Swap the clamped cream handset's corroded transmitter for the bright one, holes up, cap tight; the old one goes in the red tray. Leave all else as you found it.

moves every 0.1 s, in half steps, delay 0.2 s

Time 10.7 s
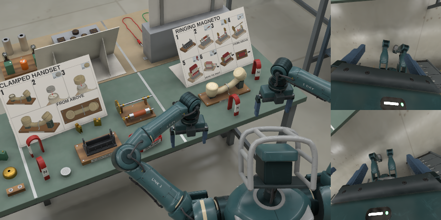C545 R597799543500600500599500517110e660760503 L519822523500600499599500517110e466779471

hold
R500496500 L500496500
R500486500e500486500 L500486500e500486500
R500474500e500472500 L500472500e500472500
R500460500e500460500 L500460500e500460500
R500450500e498456500 L500452500e502456500
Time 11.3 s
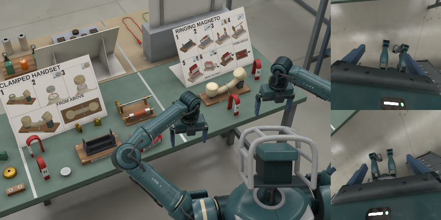C545 R597797543500600500598500517110e659759503 L519820523500600499599500517110e466779471

R500446500e498456500 L500448500e502454500
R500454500e498456500 L500452500e500456500
R500454500e498456500 L500454500e500456500
R500460500e500458500 L500460500e500458500
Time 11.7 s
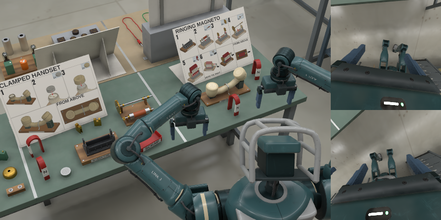C545 R597787543500600500598500517110e659751503 L519809523500600500599500517110e466770471

R500458500e500458500 L500458500e500458500
R500460500e500458500 L500460500e500458500
R500456500e500456500 L500458500e500458500
R500456500e500456500 L500456500e500458500
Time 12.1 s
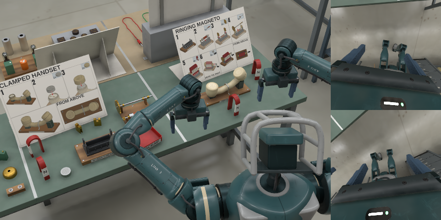C545 R597778543500600500598500517110e659742503 L519800523500600500599500517110e466761471

R500458500e500456500 L500458500e500458500
R500458500e500458500 L500458500e500456500
R500458500e500458500 L500458500e500458500
R500460500e502458500 L500460500e500458500
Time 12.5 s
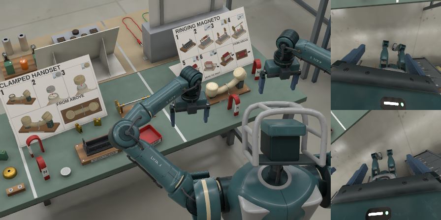C545 R597769543500600500598500517110e659733503 L519792523500600499599500517110e466752471

R500470500e504460501 L500470500e498460500
R500482500e504470501 L500482500e498472500
hold
hold
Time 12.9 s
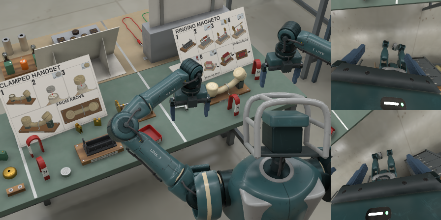C545 R597762543500600500599500517110e659724503 L519784523500600499599500517110e466743471

hold
hold
hold
B502499501
B509497505
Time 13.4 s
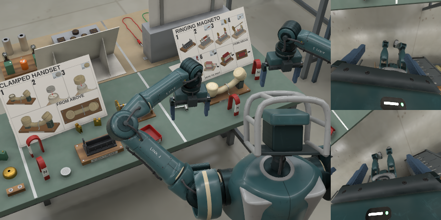C545 R597762543500600500599500517110e660722503 L519784523500600499599500517110e466742471

B520494511
B532491517
B543488522
B552485527
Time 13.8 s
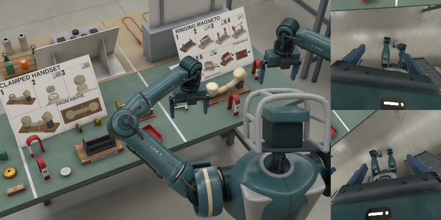C545 R596761548500600501598500519110e659722508 L518784526500600500598500519110e466742473

B558483531
R500500502 B563482534
B566482536
B566482535
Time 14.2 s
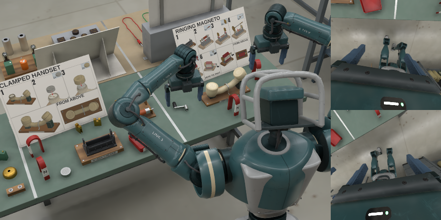C545 R589761572500600501596500527110e656722535 L513784544500600500596500527110e466742486

B565482535
B561483533
B556484530
B548486526
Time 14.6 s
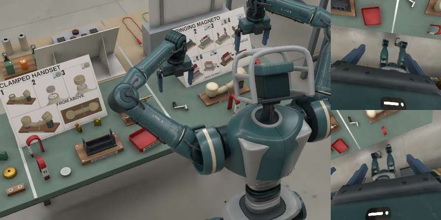C545 R578762601500600500593500537110e648722570 L505784565500600500593500537110e464742502

B539489521
B528492515
B517495509
hold
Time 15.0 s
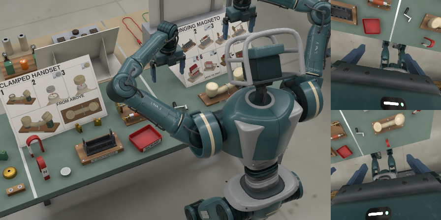C545 R568762620500600500590500543110e640722596 L498784579500600499590500543110e461742514

hold
hold
hold
hold
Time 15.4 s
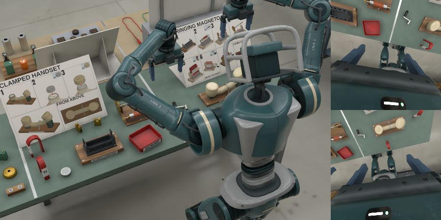C545 R567761622500600500590500544110e638722602 L497784581500600500590500544110e461742516

hold
hold
R498506500500512500464
R497514505500526500500
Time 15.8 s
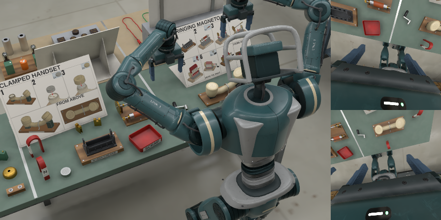C545 R567762622500600500590500544110e638722601 L497784581500600500590500544110e461742516

R493526507500550500500e497504507
R489538510500574500500e496508511
R486548514500590500500e493512517
R486552516500598500500e491516522
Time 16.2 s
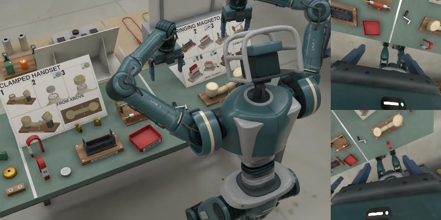C545 R565765623500600501598500520085e637723602 L497784581500600500590500544110e461742516

R486552514500604500500e491514520
R486552514500604500500e491512518
R484552515500604500500e489512518
R484554515500604500500e486512514
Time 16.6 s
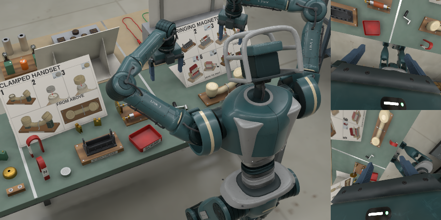C545 R563776626500600500587500451074e636725606 L497784581500600500590500544110e461742516

R484554515500604500500e486514516
R486552514500604500500e486514514
R486554514500604500500e486516516
R486552514502604500500e485518519
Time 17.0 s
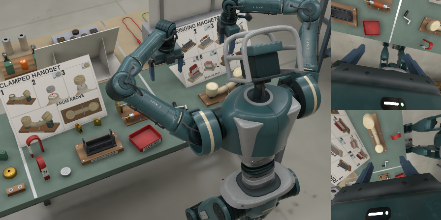C545 R559787629500600500531500405074e632728609 L497784581500600500590500544110e461742516

R486552514502604500500e485518521
R484552517500604500500e485520521
R484554517500606500500e483526523
R486554516500606500500e483524521
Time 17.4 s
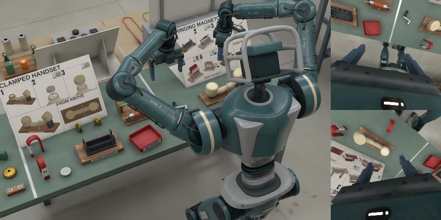C545 R556798632500600500459500409074e629731613 L497784581500600500590500544110e461742516

R486554514502606500500e483524519
R486552514502604500500e483528521
R486552514500604500500e481528519
R486552514500604500500e483526519
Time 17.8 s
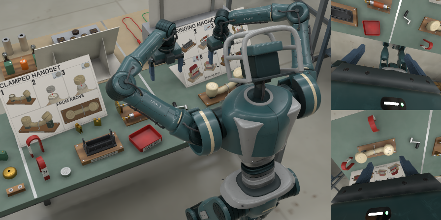C545 R553809635500600500408500462074e625736617 L497784581500600500590500544110e461742516

R488554512502604500500e485532521
R488554512502604500500e485530519
R490554512500602500500e484530517
R491554509500602500500e486530516
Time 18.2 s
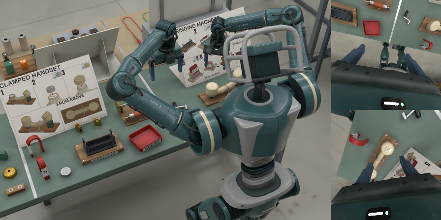C545 R551820638500600500406500534074e621743622 L497784581500600500590500544110e461742516

R495552505500596500500e488528514
R495546505502586500500e487516506
R498532502502564500500
R500520500500540500500
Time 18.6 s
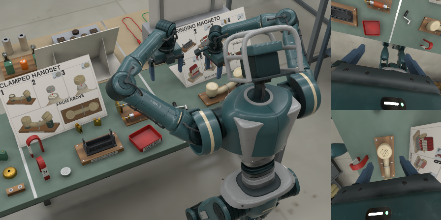C545 R549831640500600500451500587074e618749625 L497784581500600500590500544110e461742516

R500508500500520500500
hold
hold
hold
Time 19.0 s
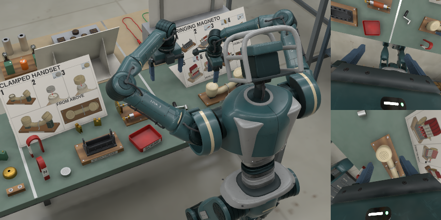C545 R549835640500600500475500597074e616750625 L497784581500600500590500544110e461742516

R502516498500504500500
R501536494500510502500
R503562491500516500500
R503572491500516500500
R503568493500510500500
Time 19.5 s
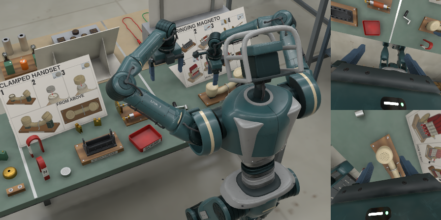C545 R549840639500600500480500598074e616751625 L497784581500600500590500544110e461742516

R502546498500504500474
R500524500
hold
hold
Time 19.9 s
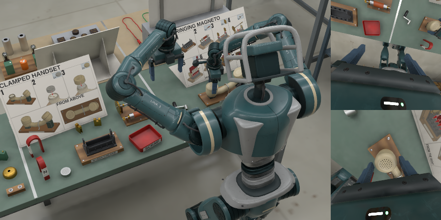C545 R549852638500600500486500599066e612756627 L497784581500600500590500544110e461742516

hold
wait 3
R500498500500450500500
R500500500500400500500e520526513
R500500500500374500500e527538518
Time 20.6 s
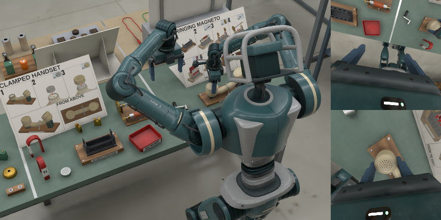C545 R549852638500600500486500599058e612757627 L497784581500600500590500544110e461742516

R500500500500374500500
R500500500500374500500
R500500500500376500500
R502500500498376500500
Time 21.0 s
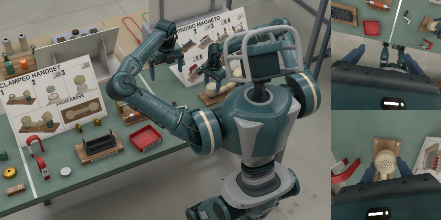C545 R549852638500600500420500561058e616763630 L497784581500600500590500544110e461742516

R502500500498374500500
R502500500498376498500
R502500500498376498500e505514503
R502500500498376498500
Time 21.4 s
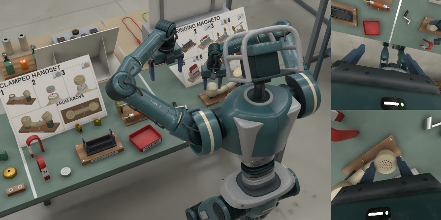C545 R549852638499600501403500476058e618767632 L497784581500600500590500544110e461742516

R502500500500374498500
R502500500500374498500
R502500500500374498500e502508502
R504500499500374498500
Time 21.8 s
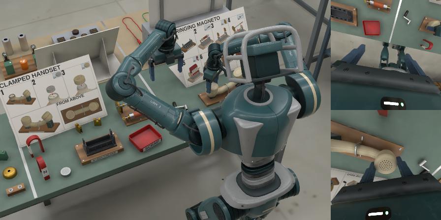C545 R549852638499600500457500410058e620770632 L497784581500600500590500544110e461742516

R504500499500376498500
R504500499500376498500
R502500502500374498500e498504500
R502500502500374498500
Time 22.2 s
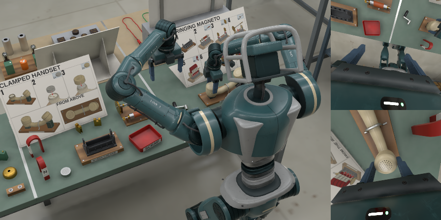C545 R549852638499600500544501410058e621773633 L497784581500600500590500544110e461742516

R502500502500376498500
R502500502500376498500
R502500502500376498500
R502500502500374498500
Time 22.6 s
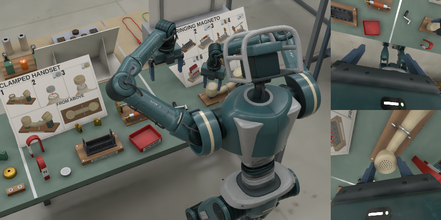C545 R549852638499600500598501479058e622774633 L497784581500600500590500544110e461742516

R502500502502374498500e498502500
R502500502502374498500
R502500502502382498510
R502500502502424498509
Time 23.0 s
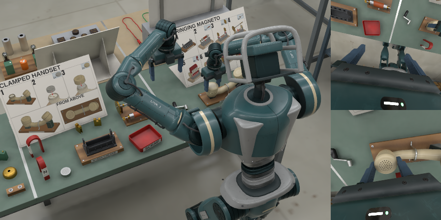C545 R549852638499600500578501562058e622777633 L497784581500600500590500544110e461742516

R500500500502470498500
R498500498
R498500500500508500500
R500500500500550500500
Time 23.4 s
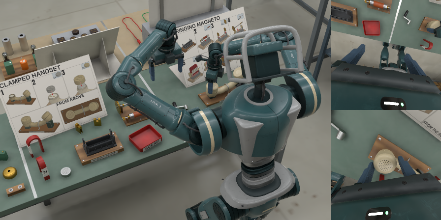C545 R549852638500600500533500594067e622777634 L497784581500600500590500544110e461742516

R500500500500594500500e498488498
R500500500502618500500
R500500500502622500500
R500500500500624500500
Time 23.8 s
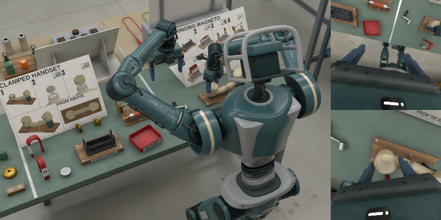C545 R549852638500600500562500578067e622777633 L497784581500600499590500544110e461742516

R500500500500624502500
R500500500502624502500e498488498
R500500500502624500500
R500500500500622500500
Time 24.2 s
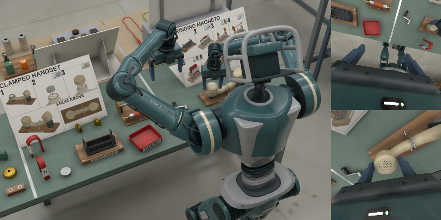C545 R549852638500600500600500502067e622775633 L497784581500600500590500544110e461742516

R500500500500622500500
R500500500500622500500e495484497
R500498500502624500500
R500498500502624502500
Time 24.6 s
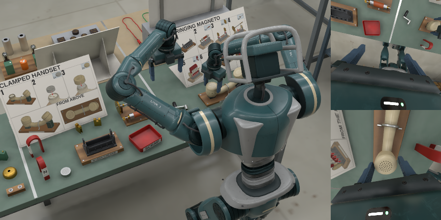C545 R549852638500600500566500425067e621773633 L497784581500600500590500544110e461742516

R500500500500624502500
R500500500500624500500
R500500500500624500500
R500500500502622500500e491480495
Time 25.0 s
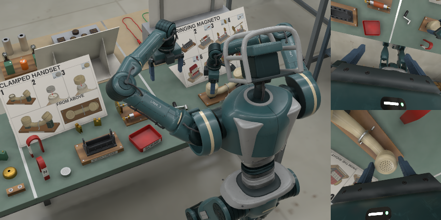C545 R549852638499600500484500401067e620771632 L497784581500600500590500544110e461742516

R500500500500624500500
R498500500500622500500
R500500500500616500481
R500500500502574500500
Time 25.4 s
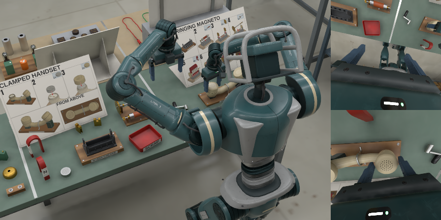C545 R549852638500600500414500449067e619767632 L497784581500600500590500544110e461742516

R500500498500530500500
R502500500
R502500500500492500500
R502500500500450500500
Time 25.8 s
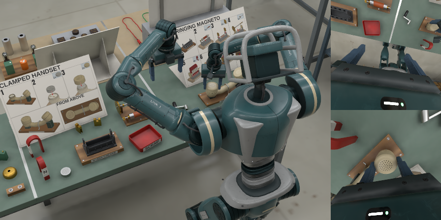C545 R549852638500600500400499503058e618766631 L497784581500600500590500544110e461742516

R502500500500406500500
R502500500500382500500
R502500500500376498500e505512503
R502500500500376498500
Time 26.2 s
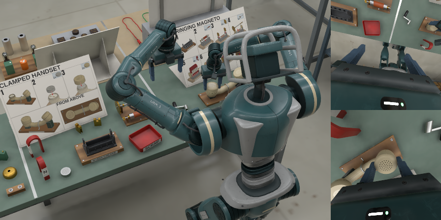C545 R549852638499600500404500471058e619767632 L497784581500600500590500544110e461742516

R502500500500374498500
R502500500500376498500
R502500500500378498500e502508502
R502500500500378498500
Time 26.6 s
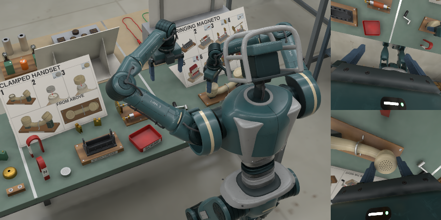C545 R549852638499600500462500407058e620770632 L497784581500600500590500544110e461742516

R502500500500374498500
R502500500500376498500
R502500500500376498500e498504500
R502500500500378498500
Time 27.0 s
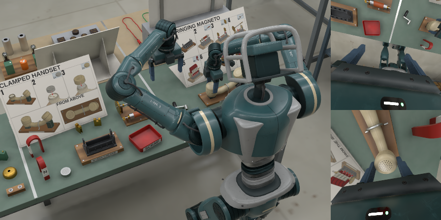C545 R549852638499600500547501412058e621773633 L497784581500600500590500544110e461742516

R502500500500378498500
R502500500500376498500
R502500500500376498500
R502500500500374498500e500502500
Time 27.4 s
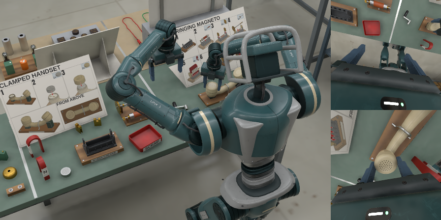C545 R549852638499600500598501480058e622774633 L497784581500600500590500544110e461742516

R502500500500376498500
R502500500500378498500
R502500500500386498500
R502500500502424498500
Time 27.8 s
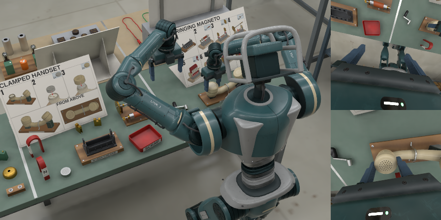C545 R549851638499600500578501563058e622776633 L497784581500600500590500544110e461742516

hold
hold
R502502500502500498500
hold
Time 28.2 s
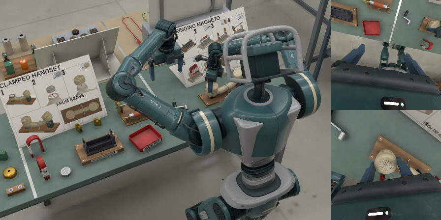C545 R549851638499600500533501594058e623777634 L497784581500600500590500544110e461742516

hold
R502502500502500498510
hold
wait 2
R498498500500510500500
